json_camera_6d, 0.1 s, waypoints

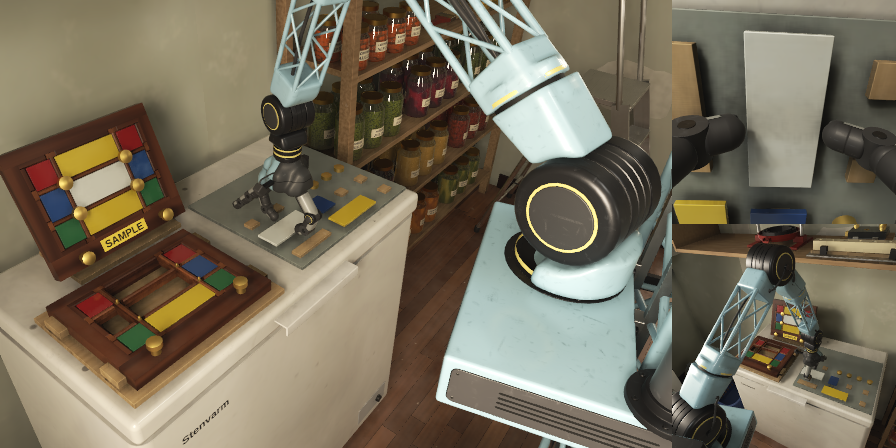R -112 -1 1307, -6 80 59, -80 -40 46, 54, tips 0 -39 162, 30 125 157, 0 38 165, -30 124 157. Base. Camera 1649, 4 -81 -58
{"arm": {"position": [-0.112, -0.001, 1.307], "rotation": [-0.603, 0.445, -0.662, -0.796, -0.398, 0.457], "gripper": 0.054, "thumb": [0.000, -0.039, 0.162], "index": [0.030, 0.125, 0.157], "middle": [0.000, 0.038, 0.165], "ring": [-0.030, 0.124, 0.157]}, "base": [0.000, 0.000, 0.000]}

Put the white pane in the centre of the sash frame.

{"arm": {"position": [-0.113, 0.001, 1.309], "rotation": [-0.603, 0.445, -0.662, -0.796, -0.400, 0.455], "gripper": 0.054, "thumb": [0.000, -0.040, 0.163], "index": [0.030, 0.125, 0.157], "middle": [0.000, 0.038, 0.165], "ring": [-0.030, 0.124, 0.158]}, "base": [0.000, 0.000, 0.000]}
